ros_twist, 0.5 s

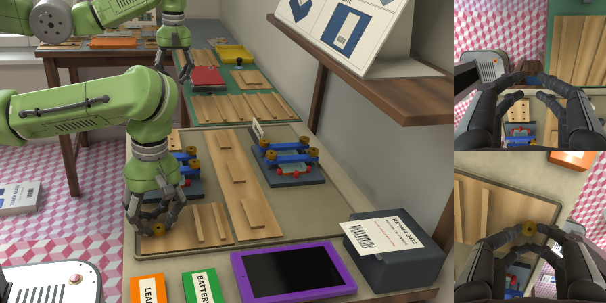R 414 -274 26, 0 0 -100, -95 -30 0, 20, tips 18 -19 146, 18 17 146, -18 5 142, -18 -6 143. L 500 217 121, 0 0 -100, 100 -4 0, 21, tips 19 19 147, 18 -18 146, -18 -18 146, -18 18 146. Base. Camera 409 -824 512, 21 83 -52, 98 -21 5

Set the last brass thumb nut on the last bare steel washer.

right_twist: {linear: {x: 0.000, y: 0.000, z: 0.044}, angular: {x: 0.00, y: 0.00, z: 0.00}}
right_gripper: {position: 0.005}
right_thumb: {thumb_x: 0.000, thumb_y: 0.000, thumb_z: 0.000}
right_index: {index_x: 0.000, index_y: 0.000, index_z: 0.000}
right_middle: {middle_x: 0.000, middle_y: 0.000, middle_z: 0.000}
right_ring: {ring_x: 0.000, ring_y: 0.000, ring_z: 0.000}
left_twist: {linear: {x: 0.000, y: 0.000, z: 0.000}, angular: {x: 0.00, y: 0.00, z: 0.00}}
left_gripper: {position: 0.021}
left_thumb: {thumb_x: 0.000, thumb_y: 0.000, thumb_z: 0.000}
left_index: {index_x: 0.000, index_y: 0.000, index_z: 0.000}
left_middle: {middle_x: 0.000, middle_y: 0.000, middle_z: 0.000}
left_ring: {ring_x: 0.000, ring_y: 0.000, ring_z: 0.000}
cmd_vel: {linear: {x: 0.000, y: 0.000}, angular: {z: 0.000}}
